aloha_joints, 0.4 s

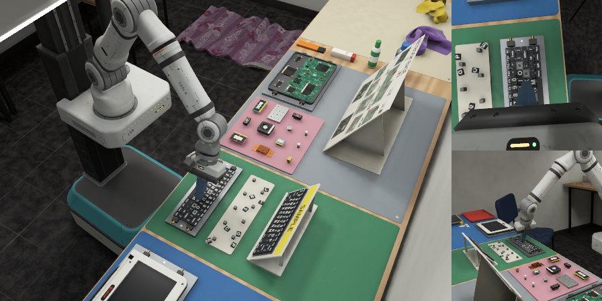R joints 8 31 105 -33 43 100, 589 -157 31, 5 -38 -92, -99 -12 0, 0. Torso joints 388. Camera 1119 -731 1085, -40 54 -74, 80 60 -1
[0.138, 0.549, 1.829, -0.574, 0.744, 1.740, 0.00, 0.388]

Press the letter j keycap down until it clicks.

[0.168, 0.546, 1.775, -0.500, 0.716, 1.454, 0.20, 0.387]
